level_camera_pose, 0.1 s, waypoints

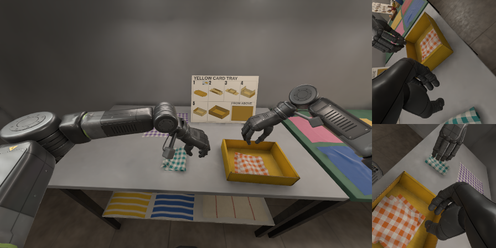R 282 382 364, 0 100 0, -100 0 4, 19, tips 15 30 124, 21 64 126, 4 64 125, -13 63 121, -28 66 110. L 39 406 318, -2 98 20, -100 -3 3, 24, tips 15 -26 124, 21 -64 125, 4 -65 125, -12 -65 122, -28 -67 109. Base. Head 2 34. Camera 1355, 0 62 78, 100 0 0
R571596341500600500400500504019t500500500i500500500m500500500r500500500l500500500 L510602329498598520400497503024t500500500i500500500m500500500r500500500l500500500 B500500500 E500500

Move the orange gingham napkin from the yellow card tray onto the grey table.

R568597343500600500400500506005t501507498i500497499m500499499 L519600329500598521400500501017t500496500i500505500m500504500r500505500l501505500 B500501500 E499500
